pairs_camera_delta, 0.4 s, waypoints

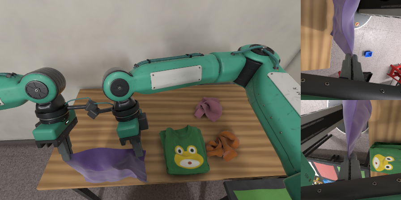R -33 149 416, 20 90 39, -5 -39 92, 2. L -237 157 409, 2 92 39, 5 39 -92, 2. Base. Head -3 46. Camera 1432, 0 -70 -72

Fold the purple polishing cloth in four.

R: position x=+2 y=+31 z=-20 rotation rx=-5.7 ry=+0.3 rz=+0.2 grip=-1 | L: position x=+3 y=+32 z=-20 rotation rx=-5.5 ry=+0.3 rz=-0.4 grip=-2 | base forward=+0 left=+0 turn_left=+0.0
